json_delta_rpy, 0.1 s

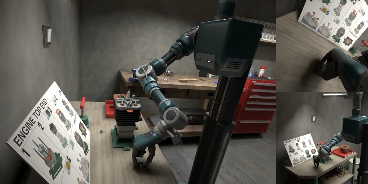R 391 174 817, 0 1 -100, 98 -19 0, 12, tips 15 28 125, 15 66 125, 6 43 74, -10 40 66, -22 39 59. Base. Camera 574 645 1265, -26 -92 -30, -97 23 12

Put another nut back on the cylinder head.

{"arm": {"grip": 0.05, "thumb": {"thumb_x": -0.1, "thumb_y": 3.1, "thumb_z": 0.0}, "index": {"index_x": 0.1, "index_y": -2.4, "index_z": 0.0}}}
